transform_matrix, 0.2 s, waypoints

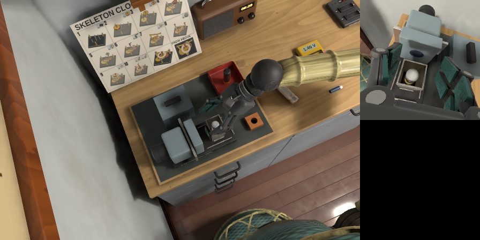R 553 26 175, 0 71 -70, 100 0 0, 72. Camera 251 156 1086, 36 -4 -93, -39 -91 -11
matrix: 0.001 1.000 0.002 0.553 0.702 -0.002 0.712 0.026 0.712 0.001 -0.702 0.175; gripper: 0.072

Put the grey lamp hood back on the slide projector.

matrix: 0.000 1.000 0.000 0.584 0.703 -0.001 0.711 0.046 0.711 0.000 -0.703 0.203; gripper: 0.065
